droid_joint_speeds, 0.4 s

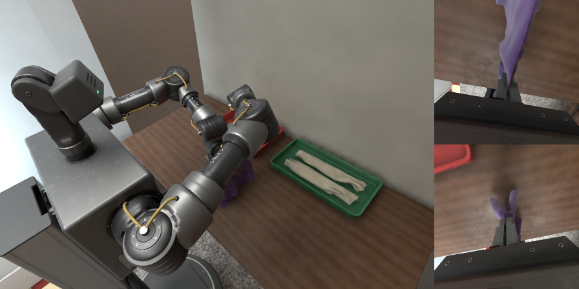R joints 98 -6 -116 61 -73 25 -21, 574 -24 1018, -11 0 -99, -2 -100 1, 2. L joints 95 -5 -109 101 -71 -1 15, 425 -23 979, 3 0 -100, -2 -100 0, 3. Torso joints 837. Base. Camera 54 -508 1755, 45 58 -68, 73 -67 -9

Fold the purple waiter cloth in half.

[0.16, -0.04, -0.10, -0.03, 0.02, 0.19, 0.15, 1.00, 0.26, 0.10, 0.00, 0.10, 0.10, 0.31, -0.15, 1.00, -0.006, 0.000, 0.000, 0.000]
